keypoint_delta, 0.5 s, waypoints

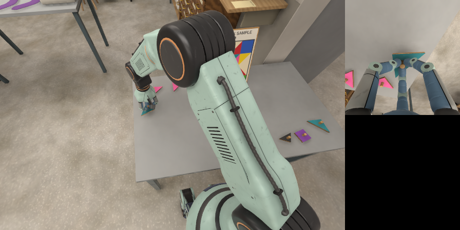R -124 657 431, 0 100 0, -100 0 4, 7, tips 0 -12 145, 10 6 146, -10 5 146. Base. Head -8 60. Camera 722, 0 87 50, 100 0 0

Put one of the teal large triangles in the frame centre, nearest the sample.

R616479481493500496509500506t500509495i487493492m512493492 B500500500
